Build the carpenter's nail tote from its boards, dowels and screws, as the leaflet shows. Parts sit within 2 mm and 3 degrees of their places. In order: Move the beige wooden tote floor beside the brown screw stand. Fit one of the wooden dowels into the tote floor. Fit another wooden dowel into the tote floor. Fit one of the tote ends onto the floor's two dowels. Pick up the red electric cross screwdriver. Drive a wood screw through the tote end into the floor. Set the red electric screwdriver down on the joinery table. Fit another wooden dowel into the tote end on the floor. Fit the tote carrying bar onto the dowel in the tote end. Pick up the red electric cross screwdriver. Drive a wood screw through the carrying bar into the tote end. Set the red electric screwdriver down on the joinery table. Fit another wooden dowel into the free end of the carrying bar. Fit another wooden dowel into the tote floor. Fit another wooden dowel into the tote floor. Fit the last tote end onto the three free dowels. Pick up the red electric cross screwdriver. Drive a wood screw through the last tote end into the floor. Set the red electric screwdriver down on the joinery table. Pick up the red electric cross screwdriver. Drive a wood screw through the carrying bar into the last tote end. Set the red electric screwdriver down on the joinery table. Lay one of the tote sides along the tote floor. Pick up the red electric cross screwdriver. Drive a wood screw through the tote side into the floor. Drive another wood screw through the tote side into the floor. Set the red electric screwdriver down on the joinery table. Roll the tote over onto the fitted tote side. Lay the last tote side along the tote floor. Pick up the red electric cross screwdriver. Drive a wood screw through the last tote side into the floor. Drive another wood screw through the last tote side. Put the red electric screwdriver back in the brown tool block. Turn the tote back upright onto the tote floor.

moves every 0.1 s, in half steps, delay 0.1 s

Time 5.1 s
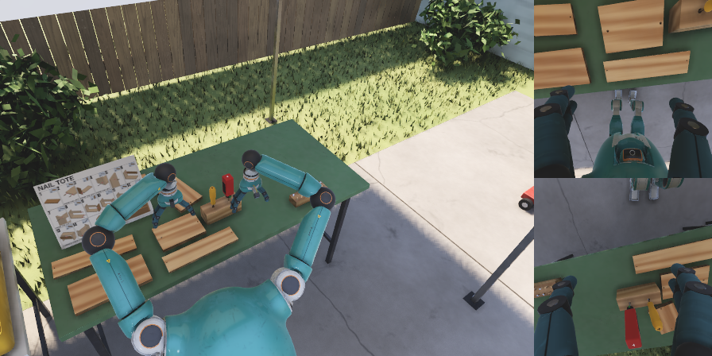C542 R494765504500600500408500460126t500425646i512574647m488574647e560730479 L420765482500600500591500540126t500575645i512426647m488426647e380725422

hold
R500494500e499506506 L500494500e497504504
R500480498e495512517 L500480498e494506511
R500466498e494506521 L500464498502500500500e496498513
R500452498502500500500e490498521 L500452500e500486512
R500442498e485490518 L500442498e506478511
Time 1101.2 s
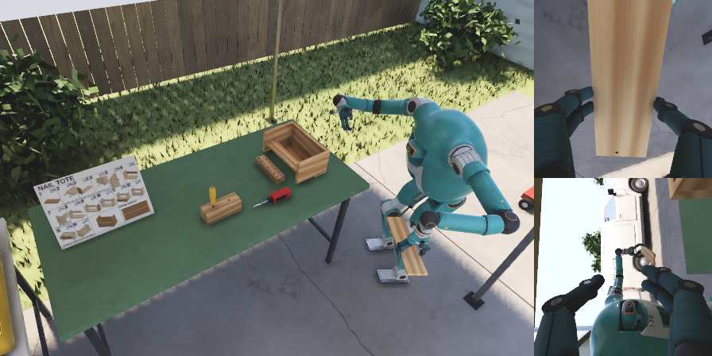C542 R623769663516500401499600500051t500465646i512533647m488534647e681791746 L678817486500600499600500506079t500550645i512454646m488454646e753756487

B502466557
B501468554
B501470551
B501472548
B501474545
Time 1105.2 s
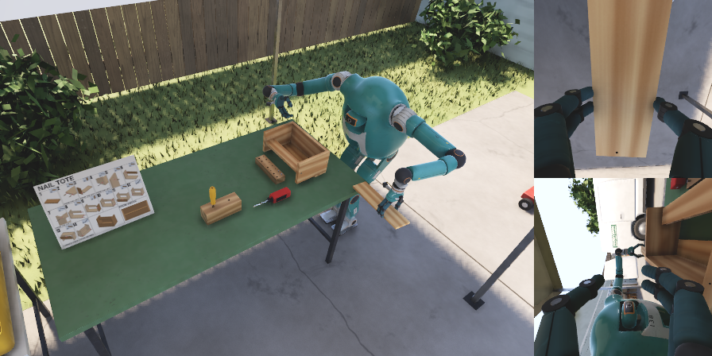C542 R541769693553500415500600499051t500465646i512533647m488534647e563791791 L661817551500600499590500544079t500550645i512454646m488454646e730756580

B511472500
B510474500
B509477500
B508481500
B507484500
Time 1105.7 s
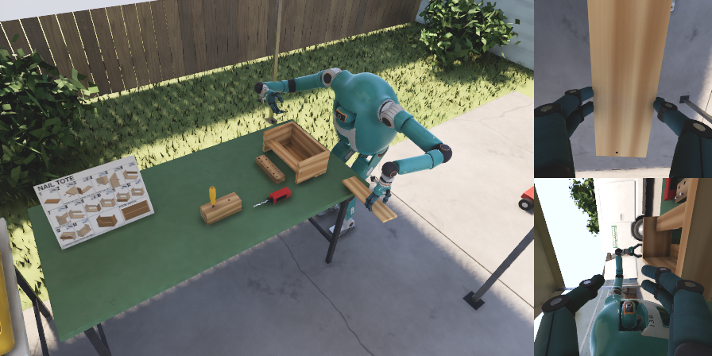C542 R530769701553500415500600499051t500465646i512533647m488534647e552791800 L649817559500600499590500544079t500550645i512454646m488454646e718756589

B505487500
B504491500
B502495500
hold
hold
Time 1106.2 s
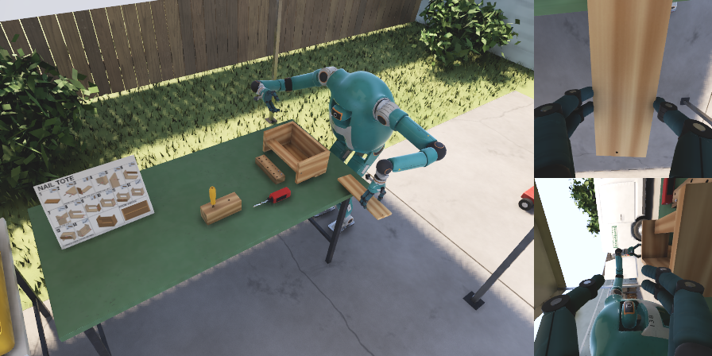C542 R526769704553500415500600499051t500465646i512533647m488534647e548791803 L645817562500600499590500544079t500550645i512454646m488454646e714756591

hold
hold
hold
R502496490492500511500t500492500i500508500m500508500 L488484510506500503500t500458490i500534493m500535494
R504492478486500524500t500484500i500517500m500516500 L476468522511500506500t500454488i500537492m500538493
R503490472483500530500t500477500i500524500m500523500 L460450534517500509500t500452487i500539491m500539492
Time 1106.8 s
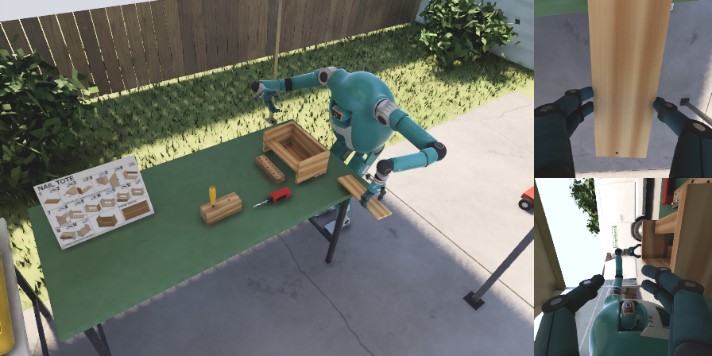C542 R526769702553499415494600496058t500462646i512537647m488537647e548792800 L644815563499600502590500544078t500549645i512454646m488454646e713755591

R503492470482500531500t500476499i500524499m500524499 L448438542520498512500
R503492472483500530500t500484499i500516499 L441430547524498512500
R505490472481500529500 L443426551526498513500t500453487
R503490472481500529500i500503500m500503500 L441426551526498515500
R503492472482500531500 L441428551526500515500
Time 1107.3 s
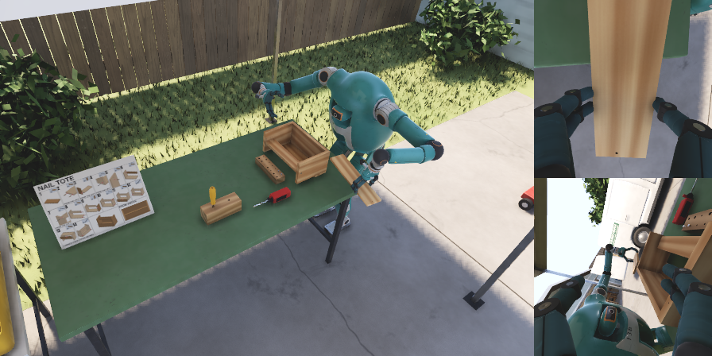C542 R528766695553499415467592479110t500436645i512563646m488563646e545796792 L629798576488597521589501545078t500549645i512454646m488454646e706750586

R503492472483500530500 L438430552526500515500
R505492472483500530500 L436434554526498515500
R505490472483500530500 L434438556526498515500
R505490472483500530500 L431442557528498515500
R503490472481500529500 L427448561530498517500
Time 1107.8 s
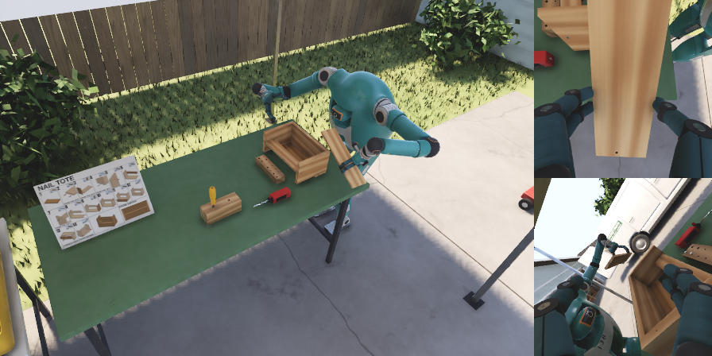C542 R529764687553500415443574465112t500435645i512564647m488564647e543798784 L611780591476587542588502547078t500549645i512454646m488454646e696744583

R503492472480500531500 L426456563531498518500
R505492472482500531500 L424460562533498518500
R505492472483500530500 L424464564533498518500
R503490472483500530500 L421472568533498518500
R502490474483500530500 L421478568533498520500
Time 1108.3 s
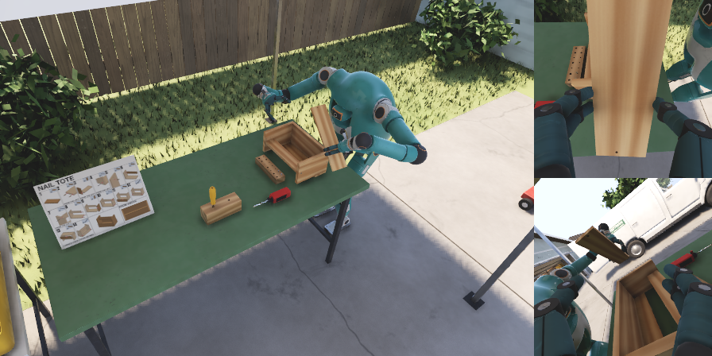C542 R530761680553500415426548453112t500435645i512564647m488564647e542800776 L591768608463567564587502549078t500549645i512454646m488454646e680757579

R505490472481500529500 L420486567533498520500
R505492472481500529500 L420494567533496518500e442558506
R505492472483500530500 L419504569533496518500
R503492472483500530500 L421512570533496520500
R502490474483500528500 L419520569533498520500
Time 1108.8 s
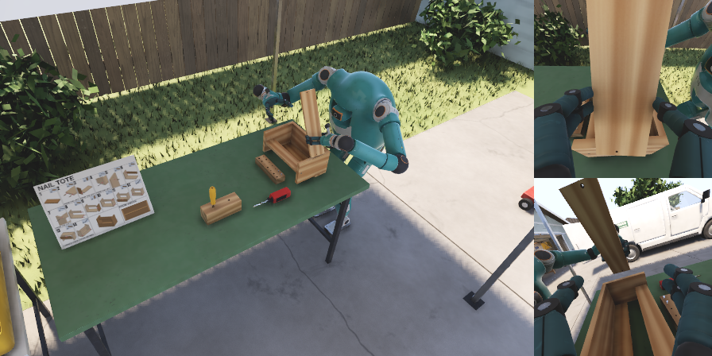C542 R531759672553500415417517448112t500435645i512564647m488564647e541801767 L568766627452537580586501551078t500549645i512454646m488454646e664775581

R504492476485500526500 L420524567531498518500
R502496486491502517500 L424526566530496517500
R501498496 L428524563530496517500
R500500502498500500500 L445520549524498512500
L462514534515498509500
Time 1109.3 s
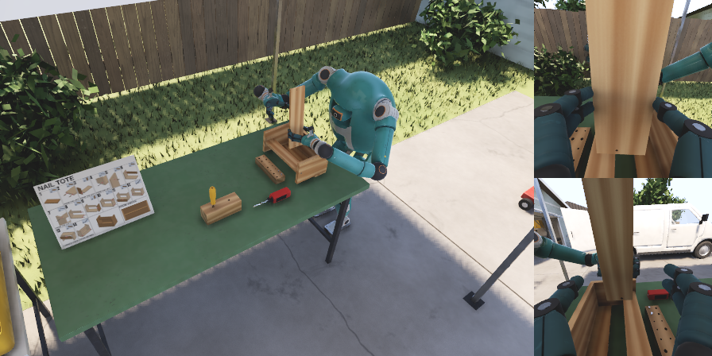C542 R531758668553501415415500447112t500435645i512564647m488564647e541801764 L548772645447505585585500553078t500549645i512454646m488454646e647795594

R500500500 L481508515507498505500
hold
hold
hold
hold
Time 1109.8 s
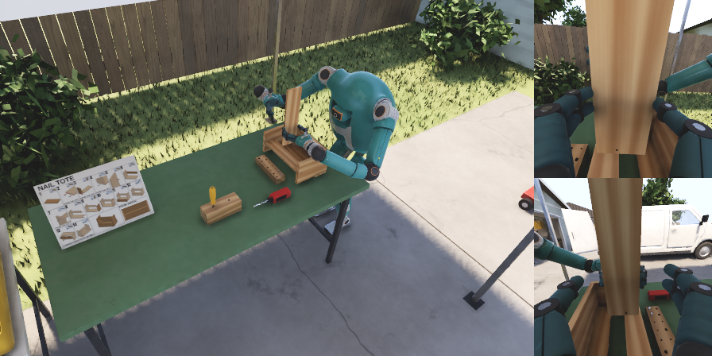C542 R531758668553500415415500447112t500435645i512564647m488564647e541801764 L544773648447500585585500553078t500549645i512454646m488454646e646797596

hold
R513496486
R523494470498502498500
R531492459
R534494455498502498500
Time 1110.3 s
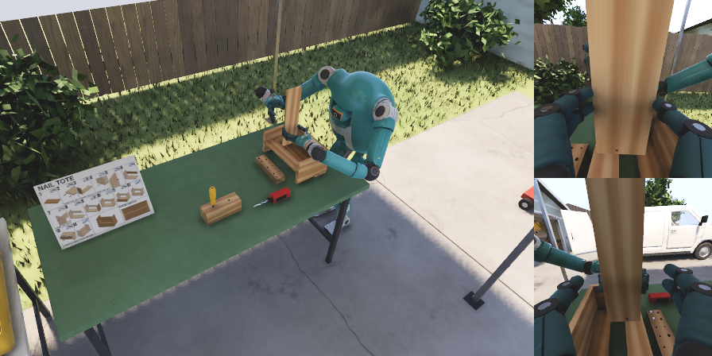C542 R535757663552499415415500448112t500435645i512564647m488564647e541802761 L544773648447500585585500553078t500549645i512454646m488454646e646797596

R529494458
R524496464
R520498469
R517500472
R511500484
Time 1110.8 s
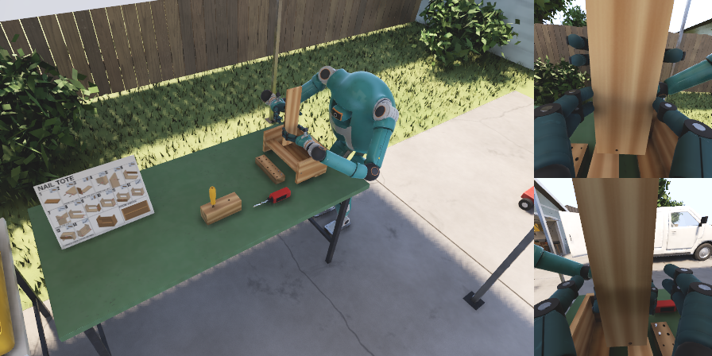C542 R542756653552498414414500448112t500435645i512564647m488564647e542802755 L544773648447500585585500553078t500549645i512454646m488454646e646797596

R503498494
hold
hold
Rt500506500i500496500m500496500
Rt500514500i500488500m500488500
Ri500488500
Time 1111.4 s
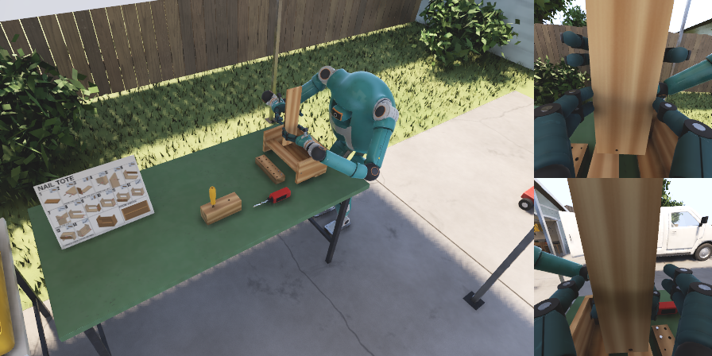C542 R542756652552498414414500448102t500441645i512560647m488560647e542802754 L544773648447500585585500553078t500549645i512454646m488454646e646797596

Rt500508500i500488500m500488500
Rt500503500i500488500m500488500
Rt500501500i500489500m500488500
Rt500497501i500498500m500499500
Rt500509501i500494500m500494500
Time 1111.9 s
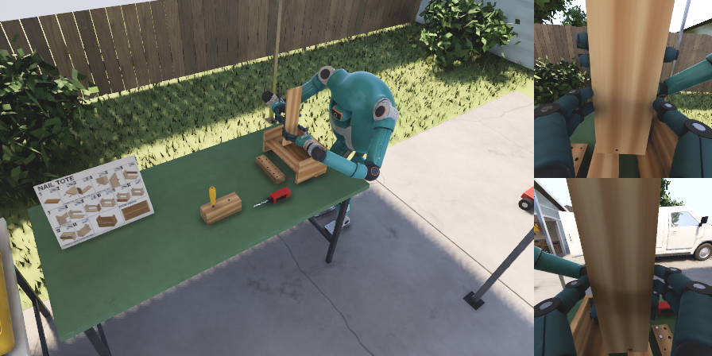C542 R542756652552498414414500448083t500447646i512546647m488547647e542802754 L544773648447500585585500553078t500549645i512454646m488454646e646797596

Rt500521500i500487500m500488500
Ri500484499m500484499
Rt500525497i500476497m500476497
Rt500525497i500475497
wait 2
Ri500477497 Lt500475497i500520498m500521498
Lt500501500i500500501m500500501
Lt500501500i500499500m500499500
Lt500502500i500497500m500497500
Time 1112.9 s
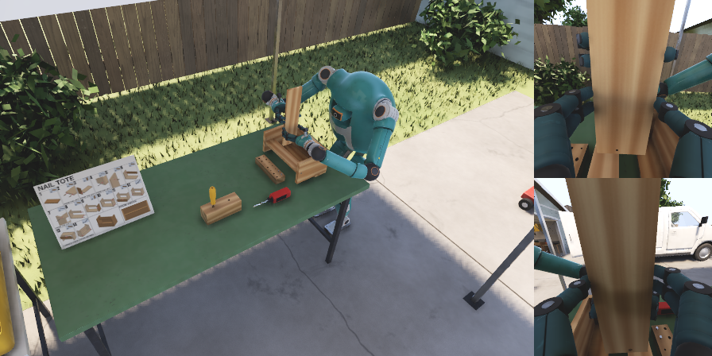C542 R542756652552498414414500448079t500449646i512545647m488545646e542802754 L544773648446500584584500554083t500553645i512452647m488452647e646797596

Lt500502500i500496500m500496500
Lt500506500i500492500m500492500
Lt500514500i500486500m500486500
Lt500511500
Lt500506500
hold
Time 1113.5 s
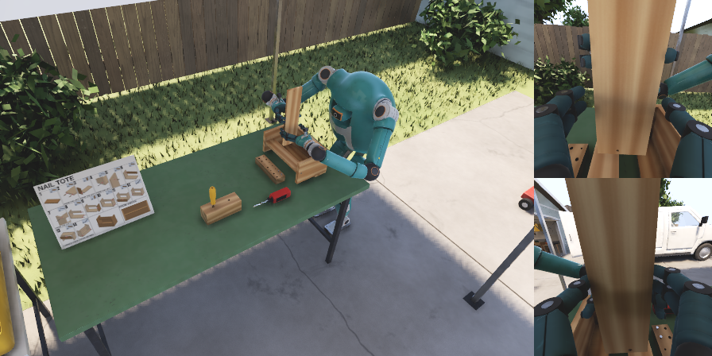C542 R542756652552498414414500448079t500449646i512545646m488545647e542802754 L544773648447500585585500553109t500565645i512438647m488438647e646797596

Lt500499500
hold
hold
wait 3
L511500484
L522500465e525492486
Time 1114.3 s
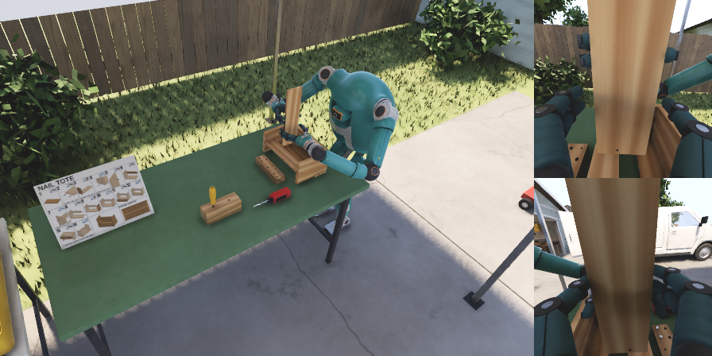C542 R542756652552498414414500448079t500449646i512545646m488545647e542802754 L545773647447500584584500553109t500564645i512438647m488438647e647797596

L533500447
L539500436
L534502443
L525500460
L514498480
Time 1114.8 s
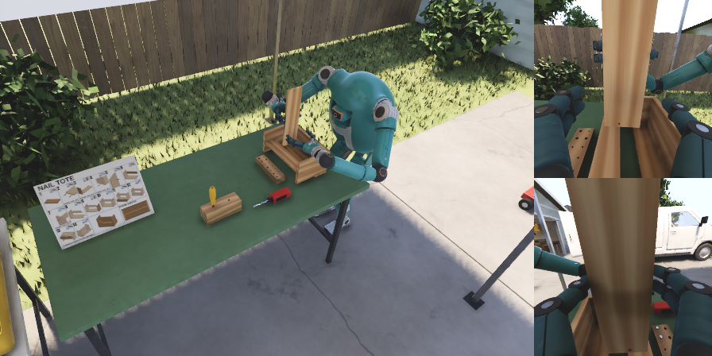C542 R542756652552498414414500448079t500449646i512545646m488545647e542802754 L554773633446500584584500554109t500564645i512437647m488438647e655796592

hold
hold
hold
R515492509507500505500 L514504492494500497500t500491500i500508500m500508500
R531482520516500511500 L532508481487500492500t500487500i500512500m500512500
R546470526524498514500 L554512469480498486500i500512500m500512500
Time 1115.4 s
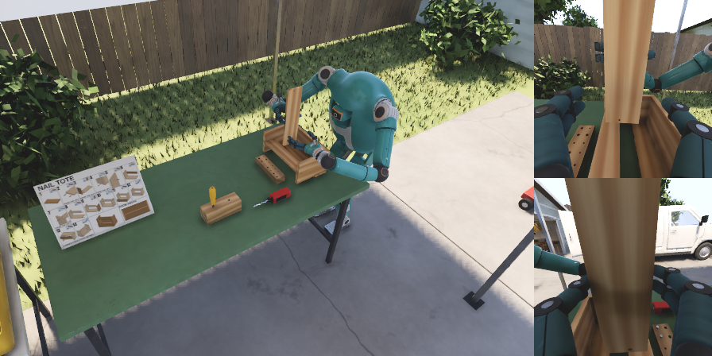C542 R544755654552503414414500448079t500449646i512545646m488545647e539799757 L556773631447503584584500553101t500559645i512441647m488441647e659793590

R556466530528498517500 L568516461476498484500t500493500i500512500m500511500
R557464532529498519500 L574518456472498483500t500496500i500512500m500511500
R557468532531498520500 L576518456471498481500t500496500i500505500m500505500e576436472
R558470530531498520500 L576518456471498481500t500494500i500505500m500505500e575432476
R556474530530498517500 L576518456471500481500t500496501i500501500m500501500e569434485
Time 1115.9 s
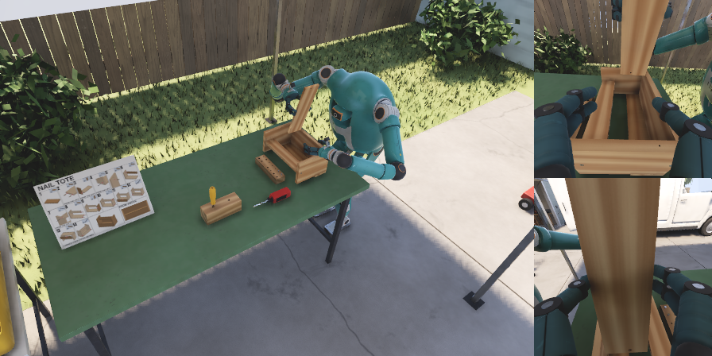C542 R559747662549534420415499447079t500449646i512545646m488545647e528780761 L575778620447532579583500556075t500549645i512457647m488456647e679779583

R543484524528498517500 L574518456473500481500t500493500i500510499m500510499e564438493
R532494516528498517500 L570516459474500483500t500499500i500501500m500502500
R525504510530498517500 L554516469480500486500t500499500i500501500m500501500
R521506508529498519500 L536508478485500491500t500499500i500497500
R519510505529498519500 L518504489493500495500
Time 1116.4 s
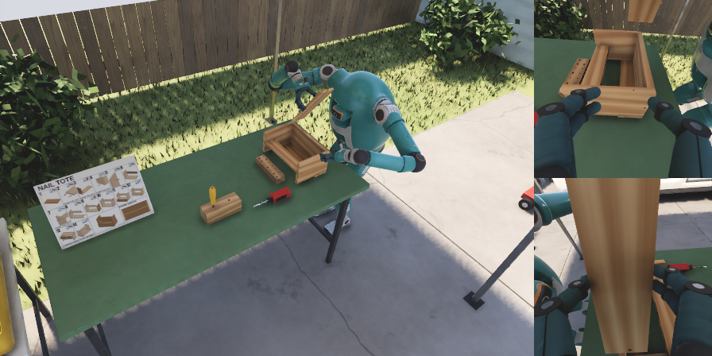C542 R569746668542562433416499446079t500449646i512545646m488545647e523760755 L593783610453555569583500556066t500544646i512461647m488460647e693765583

R517514505531500520500 Lm500499500
R516516503531500520500
R512516502529498519500
R508524499530498517500 L500500500
R503534496528498517500
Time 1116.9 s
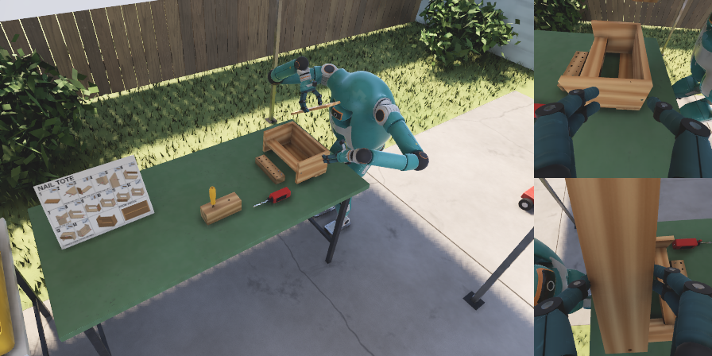C542 R573751669529584454416499445079t500449646i512545646m488545647e523746744 L594784609454557568583500556066t500543646i512459646m488460647e693765583

R494548489528498517500
R487558484529498519500e508478463
R481564481529500519500e507472469
R481564481529500519500e510468467
R481564482531498520500e515468458
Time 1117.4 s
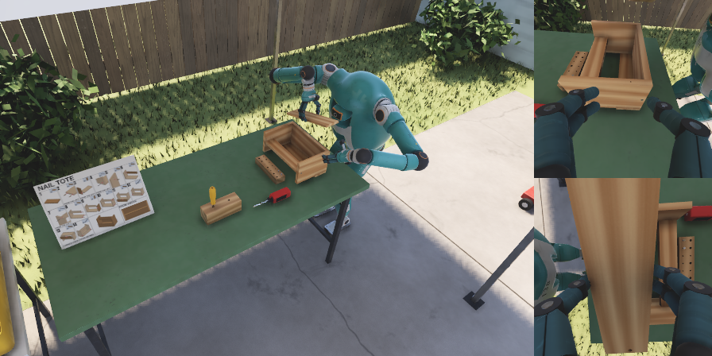C542 R569767666513597480417500444079t500449646i512545646m488545647e525740734 L594784609454557568583500556066t500543646i512459646m488460647e693765583

R481562482529498519500e517470458
R484560485522500516500e514480468
R490554490512500510500e508498479
R495546495505500505500e502514490
R500538500e498518498
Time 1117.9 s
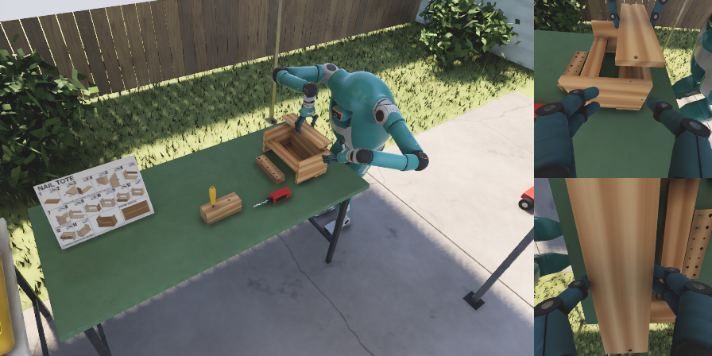C542 R565783662500600500417500444079t500449646i512545646m488545647e528737726 L594784609454557568583500556066t500543646i512459646m488460647e693765583

R502522500
R500506500
R500498500
hold
hold
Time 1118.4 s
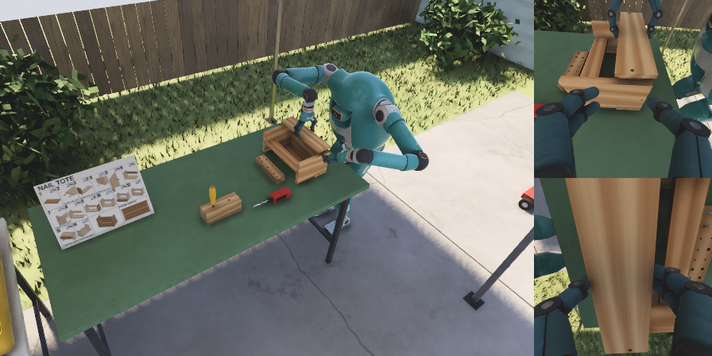C542 R565787662500600500417500444079t500449646i512545646m488545647e528739727 L594784609454557568583500556066t500543646i512459646m488460647e693765583

hold
R502510500
R502520498
R502522498
R502518498500502500500
R502514500
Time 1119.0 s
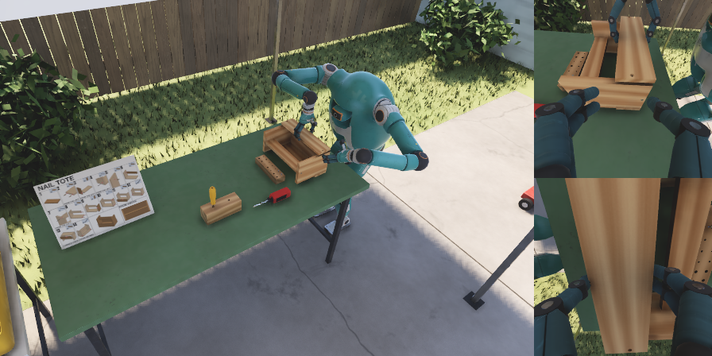C542 R566791662500600500417500444079t500449646i512545646m488545647e528741726 L594784609454557568583500556066t500543646i512459646m488460647e693765583

R500512500
hold
hold
R500498500
R500494500
R500494500
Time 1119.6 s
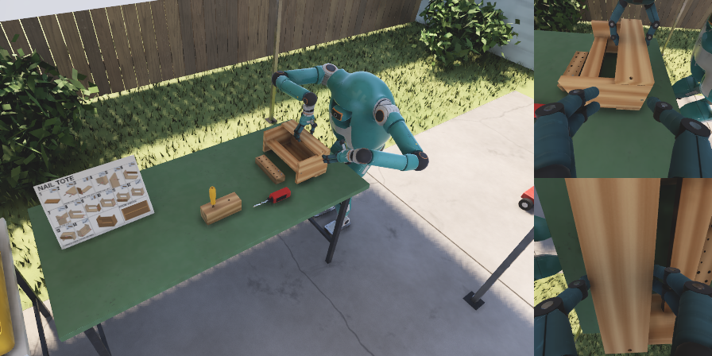C542 R566792662500600500417500444079t500449646i512545646m488545646e528742726 L594784609454557568583500556066t500543646i512459646m488460647e693765583

R500496500500498500500
hold
R500500498
R500502498
R500504500
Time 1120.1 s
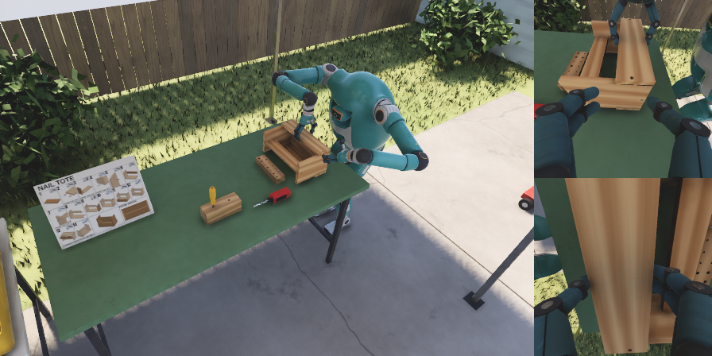C542 R566792662500600500417500444079t500449646i512545646m488545646e528742726 L594784609454557568583500556066t500543646i512459646m488460647e693765583

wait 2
Rt500520499i500483499m500484499
Rt500507500i500494500m500494500
Rt500499500i500501500m500501500
Rt500498500i500502500m500502500
Rt500497500i500503500m500503500
Rt500497500i500504500m500504500
Rt500489500i500513500m500513500
Rt500491500i500514500m500514500
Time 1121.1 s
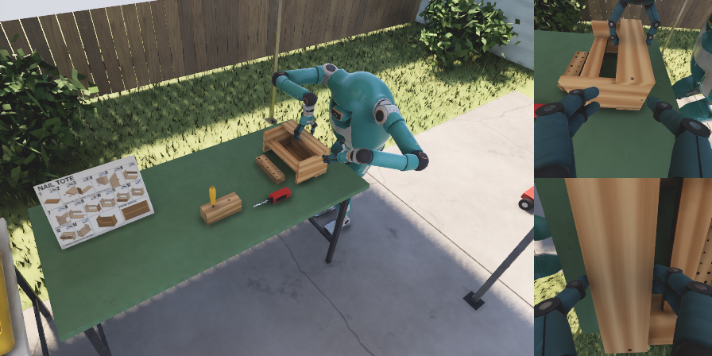C542 R566792662500600500417500444092t500442646i512551647m488551647e528742726 L594784609454557568583500556066t500543646i512459646m488460647e693765583

hold
Rt500499500
hold
hold
hold
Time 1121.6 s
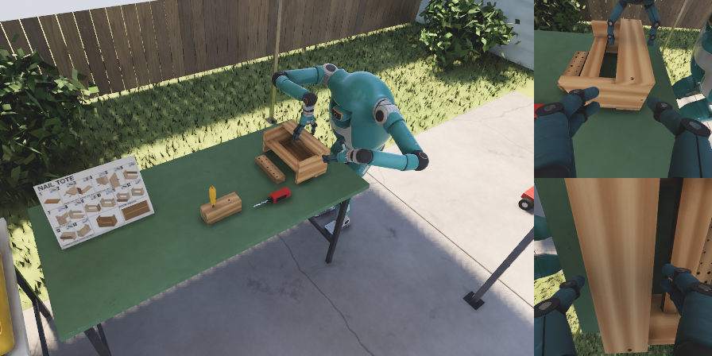C542 R566792662500600500417500444108t500437646i512562647m488562647e528742726 L594784609454557568583500556066t500543646i512459646m488460647e693765583

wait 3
L485498493489506504500
L470494485478512508500
L461492481474516510500
L456492482472516511500
L456492482470516511500
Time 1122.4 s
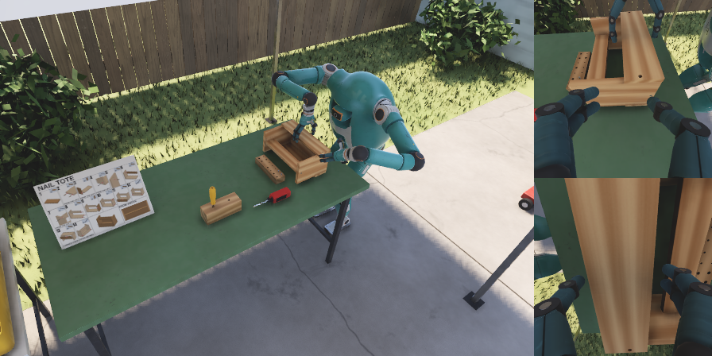C542 R566792662500600500417500444108t500437646i512562647m488562647e528742726 L588783606457565563587513548066t500543646i512459646m488460647e683764580

L457494480470516511500
L457496480472518511500
L457500480472518511500
L457502480470520509500
L457502480471520505500
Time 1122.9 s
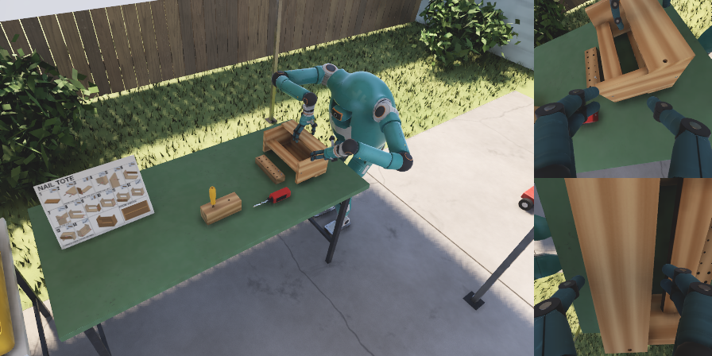C542 R566792662500600500417500444108t500437646i512562647m488562647e528742726 L576782600459576550591532526066t500543646i512459646m488460647e668764578

L455504480473520505500
L454508482473522505500
L458510483471522505500
L459510481470522507500
L457514480473522505500
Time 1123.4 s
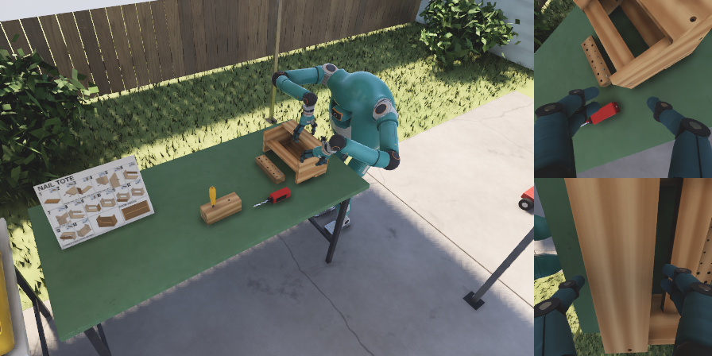C542 R566792662500600500417500444108t500437646i512562647m488562647e528742726 L564784594464586537592539498066t500543646i512459646m488460647e653762579

L457516480475522502500
L457518480473524502500
L455520480473524502500
L457524480474524500500
L456526482474526500500
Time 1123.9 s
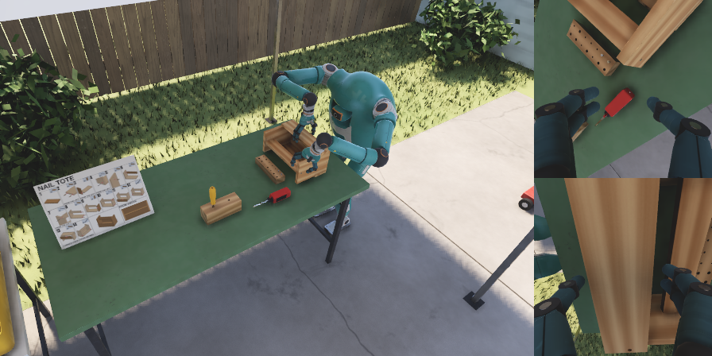C542 R566792662500600500417500444108t500437646i512562647m488562647e528742726 L553789588469592523587537468066t500543646i512459646m488460647e639760583

L456528482474526500500
L456528482474524500500
L457530480476524498500
L457534480477526494500
L455538480477526492500
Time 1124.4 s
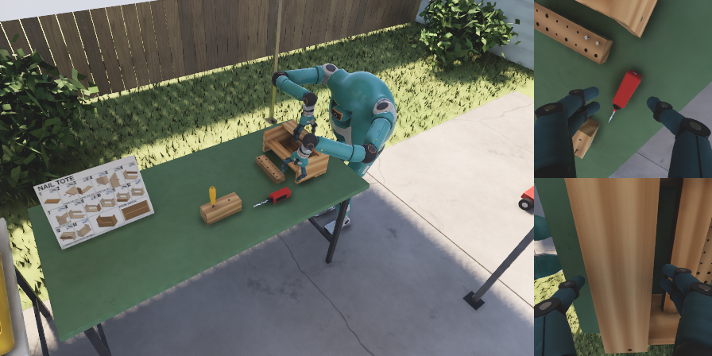C542 R566792662500600500417500444108t500437646i512562647m488562647e528742726 L541797583476597507577524441066t500543646i512459646m488460647e626759589

L455540480477526494500
L455540480477526494500
L457540480477526494500
L464534486481522495500
L472528487485518495500
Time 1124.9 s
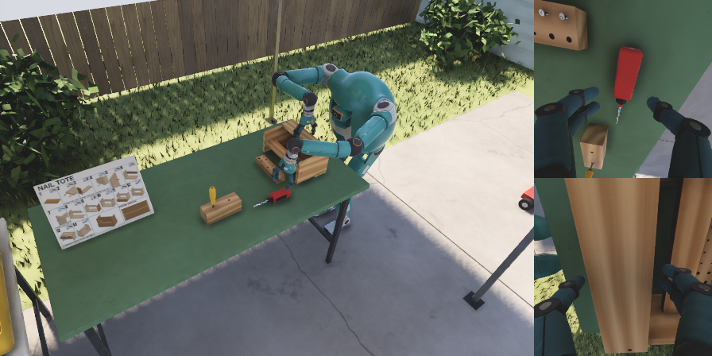C542 R566792662500600500417500444108t500437646i512562647m488562647e528742726 L530808577483598492561505421066t500543646i512459646m488460647e611758599

L483514493490510498500
L494504497496504499500
hold
L500500500
L500504500
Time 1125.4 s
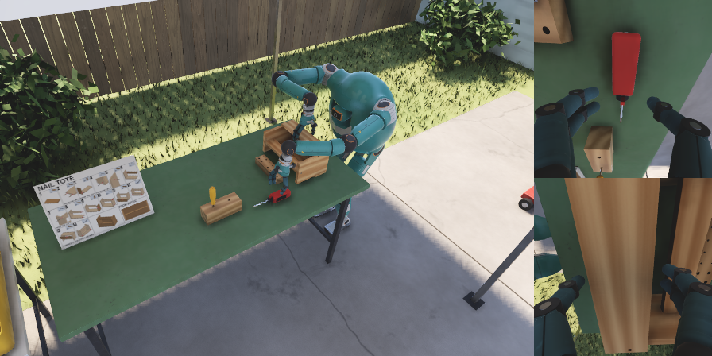C542 R566792662500600500417500444108t500437646i512562647m488562647e528742726 L527811576484598488555499416066t500543646i512459646m488460647e608757602

L498518500
L498532498
L498542498502502500500
L498546498
L498546500
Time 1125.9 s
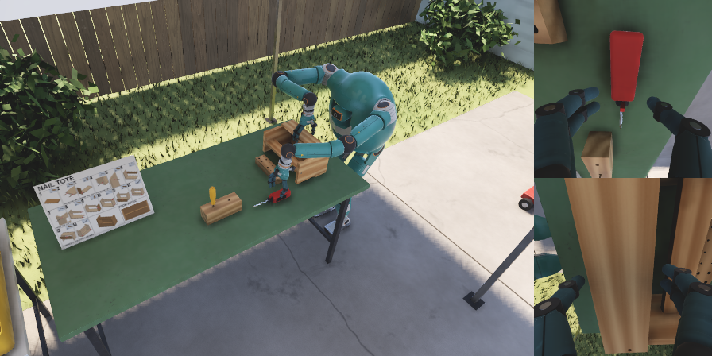C542 R566792662500600500417500444108t500437646i512562647m488562647e528742726 L526818575483598489554500416066t500543646i512459646m488460647e607761603

L498542500
L500538500
L500530498
L500516500
hold
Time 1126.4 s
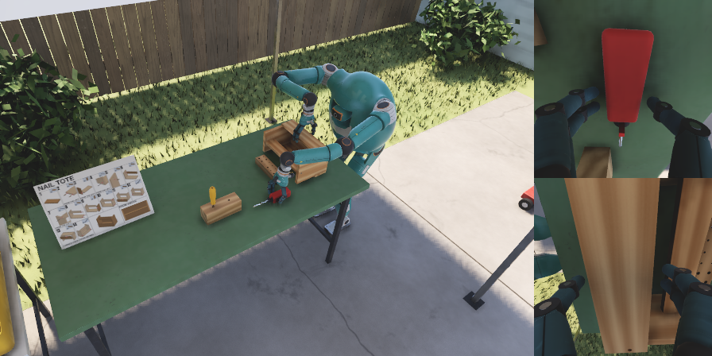C542 R566792662500600500417500444108t500437646i512562647m488562647e528742726 L526828575483598489554500416066t500543646i512459646m488460647e606765606

L500500500
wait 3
Lt500492500i500508500m500508500
Lt500488500i500512500m500512500
Lt500488500i500512500m500512500
Lt500488500i500512500m500512500
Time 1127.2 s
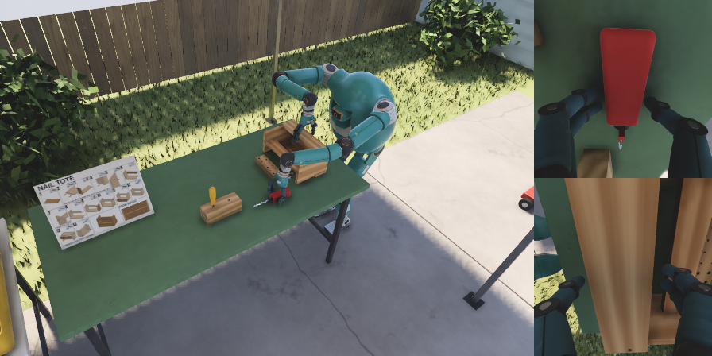C542 R566792662500600500417500444108t500437646i512562647m488562647e528742726 L526828575483598489554500416050t500534646i512467646m488467647e606765606

Lt500488500i500512500m500512500
Lt500497499i500502499m500502499
Lt500482493i500513496m500513495
L500502500t500467484i500524491m500525490
Lt500461479i500531488m500531487
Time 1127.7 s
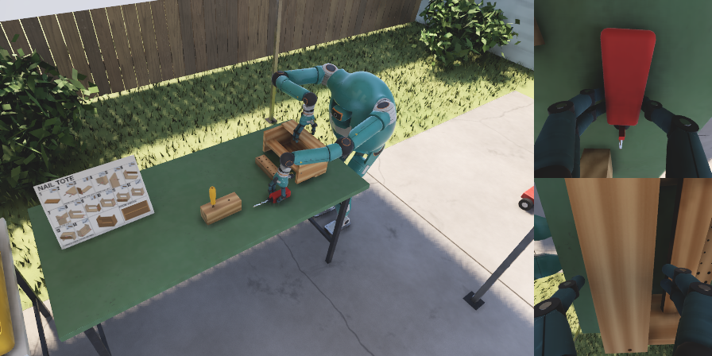C542 R566792662500600500417500444108t500437646i512562647m488562647e528742726 L526828575483598489554500416037t500527645i512473646m488473646e606765606

hold
Lt500461480i500532487m500533487
Lt500462480i500533487
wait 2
L500480500
L500462500
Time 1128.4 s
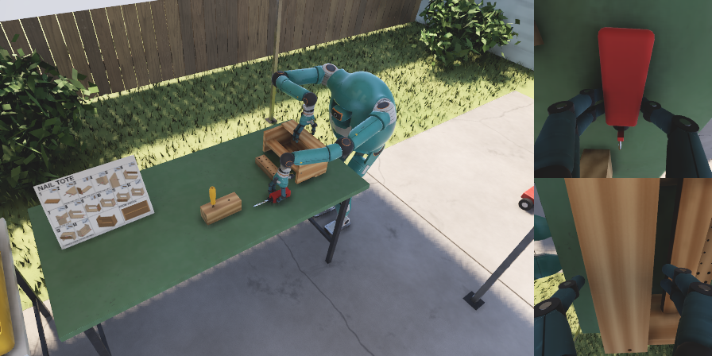C542 R566792662500600500417500444108t500437646i512562647m488562647e528742726 L526828575483598489554500416035t500526644i512473646m488474646e606765605

R500500500 L500448500e502470488
L501444504
L503450507506494501500
L504464511513486504500
L504468513519480509500
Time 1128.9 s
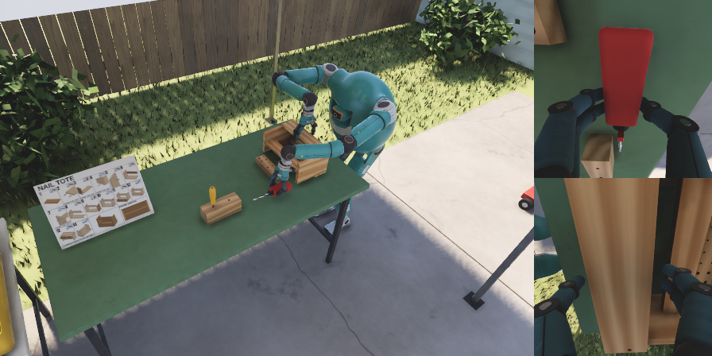C542 R566792662500600500417500444108t500437646i512562647m488562647e528742726 L526816576483598491557503418035t500526644i512473646m488474646e609759602

L506472515524476512500
L507474517526476513500
L507476519527476511500
L506476521525476510500
L507476519524474512500
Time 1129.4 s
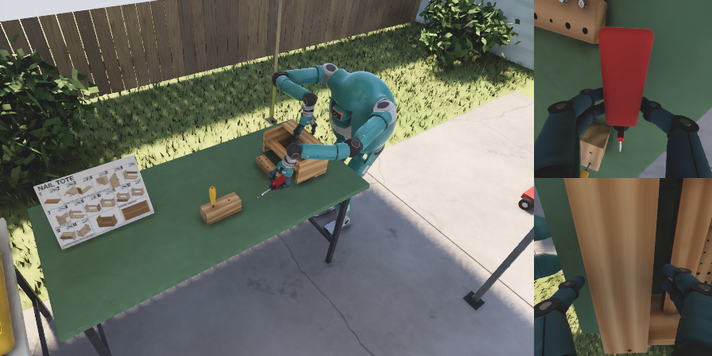C542 R566792662500600500417500444108t500437646i512562647m488562647e528742726 L527809581472596508572526435035t500526644i512473646m488474646e616761596

L507474519527476511500
L507474517527476509500
L507476519530478505500
L507476519530478505500
L506476521530478505500
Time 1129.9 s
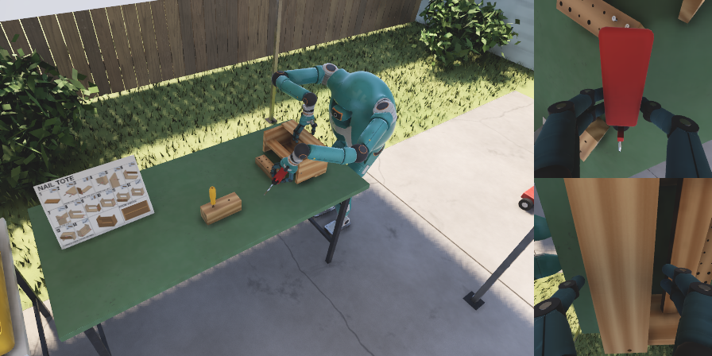C542 R566792662500600500417500444108t500437646i512562647m488562647e528742726 L529802587461589523581545462035t500526644i512474646m488474646e623765591

L507476519530478503500
L507476519532480503500
L507476519532480503500
L507478519530480503500e524512490
L507478519530480501500
